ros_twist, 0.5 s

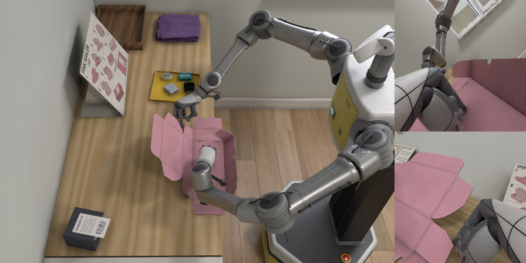R 709 -182 812, 18 46 -87, 93 20 30, 0, tips 22 47 87, 19 51 134, 7 47 80, -11 44 72. L 600 1 793, -1 -42 -91, 24 88 -41, 0, tips 22 -48 87, 18 -55 135, 7 -47 81, -11 -44 71. Base. Camera 727 1115 2292, -4 -65 -76, -100 3 3

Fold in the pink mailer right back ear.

right_twist: {linear: {x: -0.092, y: 0.042, z: 0.042}, angular: {x: 0.00, y: 0.00, z: 0.00}}
right_gripper: {position: 0.000}
right_thumb: {thumb_x: 0.000, thumb_y: 0.000, thumb_z: 0.000}
right_index: {index_x: 0.000, index_y: 0.000, index_z: 0.000}
right_middle: {middle_x: 0.000, middle_y: 0.000, middle_z: 0.000}
right_ring: {ring_x: 0.000, ring_y: 0.000, ring_z: 0.000}
left_twist: {linear: {x: 0.000, y: 0.000, z: 0.000}, angular: {x: 0.00, y: 0.00, z: 0.00}}
left_gripper: {position: 0.000}
left_thumb: {thumb_x: 0.000, thumb_y: 0.000, thumb_z: 0.000}
left_index: {index_x: 0.000, index_y: 0.000, index_z: 0.000}
left_middle: {middle_x: 0.000, middle_y: 0.000, middle_z: 0.000}
left_ring: {ring_x: 0.000, ring_y: 0.000, ring_z: 0.000}
cmd_vel: {linear: {x: 0.000, y: 0.000}, angular: {z: 0.000}}
